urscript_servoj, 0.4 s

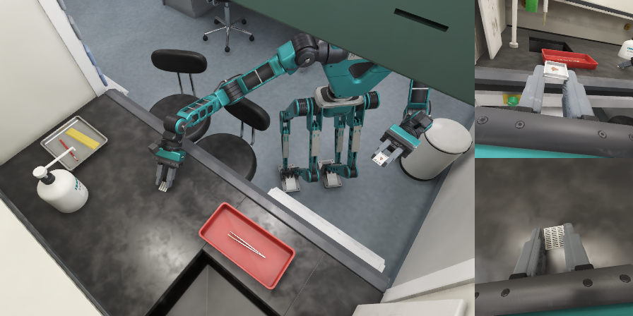R joints 1 58 41 67 -125 63 -18, 404 -762 19, 66 -33 -67, -44 -90 0, 27. L joints 24 8 -31 119 -140 44 -10, 474 -70 152, 57 -82 0, -82 -57 1, 27. Torso joints 121. Camera 896 -533 926, -53 3 -85, 11 99 -3
servoj([0.0240, 1.0060, 0.7125, 1.1720, -2.1794, 1.0971, -0.3184]) # right
rq_move(181) # right
servoj([0.4253, 0.1317, -0.5462, 2.0709, -2.4364, 0.7738, -0.1690]) # left
rq_move(182) # left
set_torso([0.121])

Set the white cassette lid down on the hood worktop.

servoj([0.0285, 1.0044, 0.7021, 1.1646, -2.1860, 1.0914, -0.3089]) # right
rq_move(151) # right
servoj([0.4261, 0.1308, -0.5468, 2.0697, -2.4373, 0.7740, -0.1690]) # left
rq_move(254) # left
